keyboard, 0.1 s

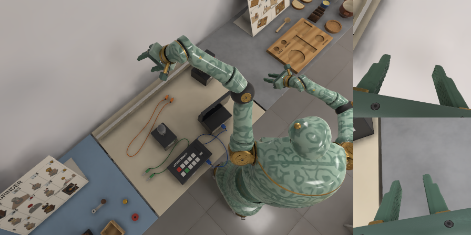R 508 1158 662, -52 65 55, 73 -1 69, 33. L -150 748 503, -70 69 21, -64 -73 26, 64. Base. Camera 2129, -4 94 34, 100 4 0

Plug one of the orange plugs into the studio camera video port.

L> d17 f42 s8 k8 e1 l8
